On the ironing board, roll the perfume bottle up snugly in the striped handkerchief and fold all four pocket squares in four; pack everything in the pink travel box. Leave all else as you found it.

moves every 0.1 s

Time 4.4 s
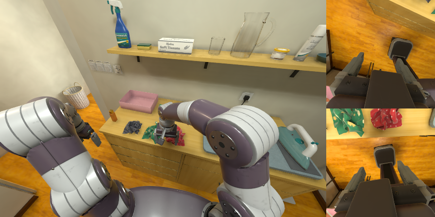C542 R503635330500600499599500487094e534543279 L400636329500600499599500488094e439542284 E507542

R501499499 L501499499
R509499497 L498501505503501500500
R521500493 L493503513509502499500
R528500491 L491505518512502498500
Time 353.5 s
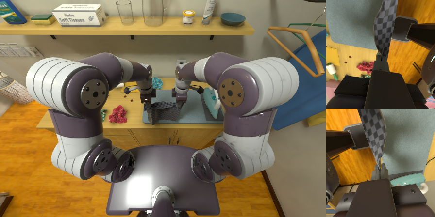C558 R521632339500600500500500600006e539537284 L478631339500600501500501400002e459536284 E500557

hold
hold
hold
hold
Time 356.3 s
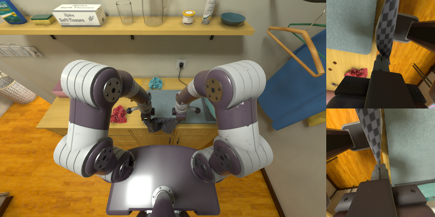C558 R523659328500600500500500600006e535543292 L475658328500600500500500400002e462543292 E500557

R500499499 L499500500
hold
hold
L500499499
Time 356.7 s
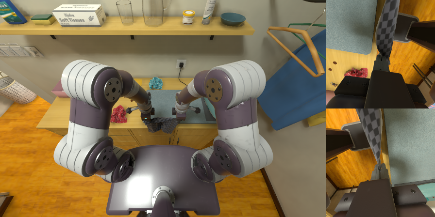C558 R522659328500600500500500600006e535543292 L475659328500600500500500400002e462543292 E500557

hold
hold
R500500499
hold
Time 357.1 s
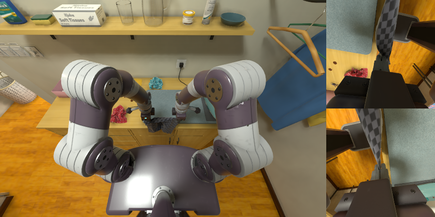C558 R522659328500600500500500600006e535543292 L475659328500600500500500400002e462543292 E500557

hold
hold
hold
hold
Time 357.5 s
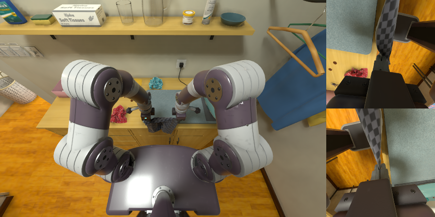C558 R522659328500600500500500600006e535543292 L475659328500600500500500400002e462543292 E500557

hold
hold
hold
hold
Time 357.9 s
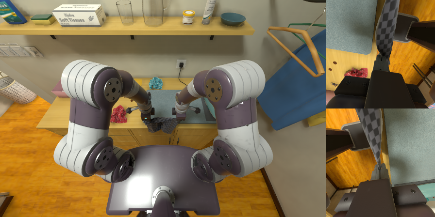C558 R522659328500600500500500600006e535543292 L475659328500600500500500400002e462543292 E500557

hold
hold
hold
hold
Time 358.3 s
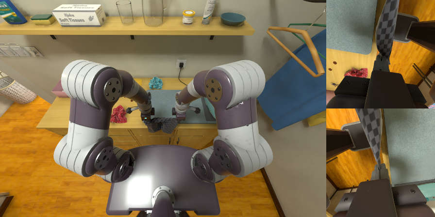C558 R522659328500600500500500600006e535543292 L475659328500600500500500400002e462543292 E500557

hold
hold
hold
hold
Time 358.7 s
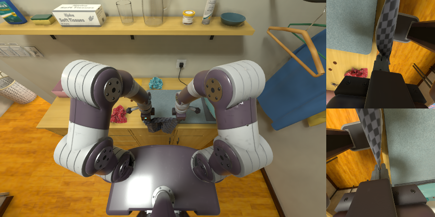C558 R522659328500600500500500600006e535543292 L475659328500600500500500400002e462543292 E500557

hold
hold
hold
hold
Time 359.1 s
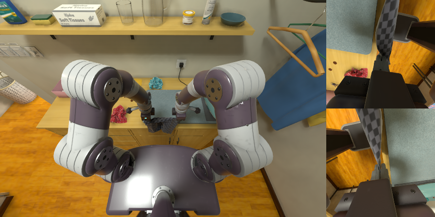C558 R522659328500600500500500600006e535543292 L475659328500600500500500400002e462543292 E500557

hold
hold
hold
hold
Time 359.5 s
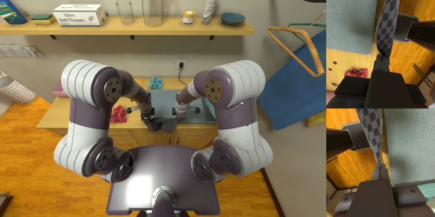C558 R522659328500600500500500600006e535543292 L475659328500600500500500400002e462543292 E500557

hold
hold
hold
hold
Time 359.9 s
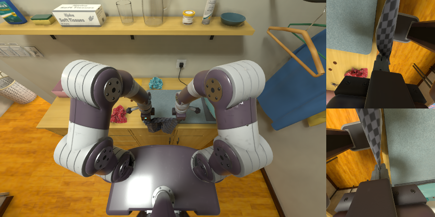C558 R522659328500600500500500600006e535543292 L475659328500600500500500400002e462543292 E500557

hold
hold
hold
hold
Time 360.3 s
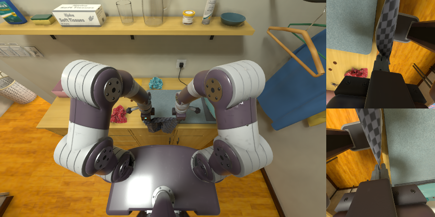C558 R522659328500600500500500600006e535543292 L475659328500600500500500400002e462543292 E500557

hold
hold
hold
R500503511 L500505510
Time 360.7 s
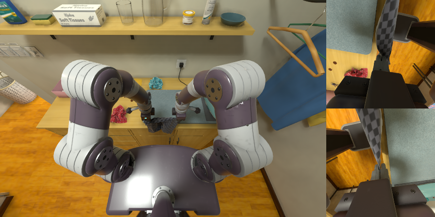C558 R522659329500600500500500600006e535543292 L475659329500600500500500400002e462543292 E500557

R500507523 L501511521
R500510529 L502514527
R500511529 L501515527
R500512527 L500515525
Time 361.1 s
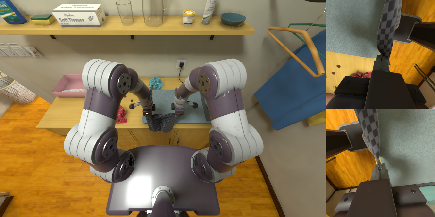C558 R522664340500600500500500600006e534548301 L476665339500600499500499400002e464549302 E500557

R500513526 L500516523
R500515525 L500517522
R500516525 L500517523
R500516525 L500517523
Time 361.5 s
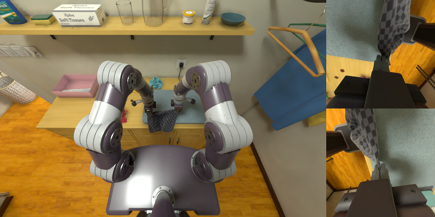C558 R522671352500600500500500600006e533556311 L476673350500600499500499400002e465556312 E500557

R500515524 L499515522
R500513523 L499513520
R500511521 L500511518
R500510520 L500509516
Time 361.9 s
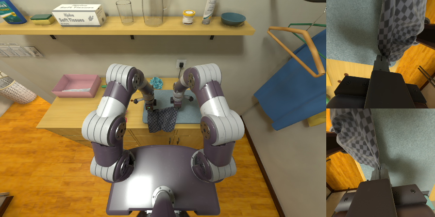C558 R522677362500600500500500600006e532564319 L476679358500600499500499400002e466564318 E500557

R500509519 L500508516
R500509519 L500508517
R500509519 L500508516
R500509519500500499500 L500507516
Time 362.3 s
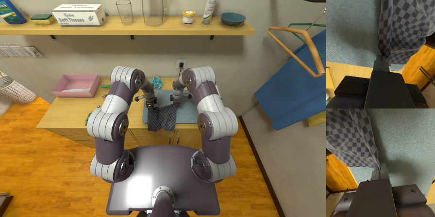C558 R522681370500600500500500600006e532570324 L476682365500600499500499400002e466569323 E500557

R500509519 L500507517
R500508519 L500507517
R501508518 L500506515
R501505511 L500503508501500499500
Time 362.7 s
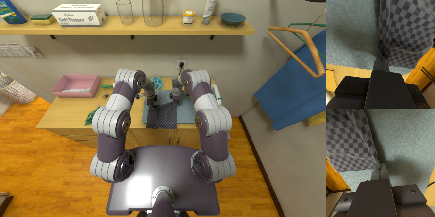C558 R522685378501600499500501600006e532578329 L477686372500600499500499400002e466575327 E500557

hold
R500498499
hold
hold
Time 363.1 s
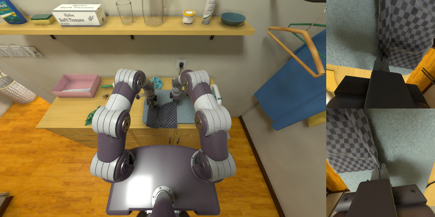C558 R522685379501600500500500600006e532579330 L477685372501600500500500400002e466575328 E500557

hold
hold
hold
hold
